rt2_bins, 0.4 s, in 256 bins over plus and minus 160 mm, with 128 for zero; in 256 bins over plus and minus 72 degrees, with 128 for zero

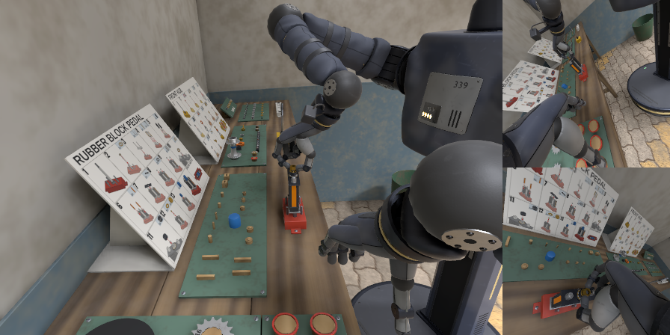R 438 -99 132, 0 0 -100, 56 -83 0, 7, tips 18 30 106, 19 60 108, 6 45 63, -10 43 56, -22 42 51. L 496 266 140, 1 0 -100, 11 99 0, 96, tips 15 12 123, 21 -106 124, 4 -106 125, -13 -107 122, -28 -104 102. Base. Camera 708 494 447, -24 -87 -42, -95 30 -7

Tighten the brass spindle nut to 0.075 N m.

0 130 128 129 128 129 192 237 127 130 128 127 129 128 128 127 134 128 126 133 128 126 131 128 128 128 128 128 128 0 128 128 128 128 128 128 128 128 128 128 128 128 128 128 128 128 128 128
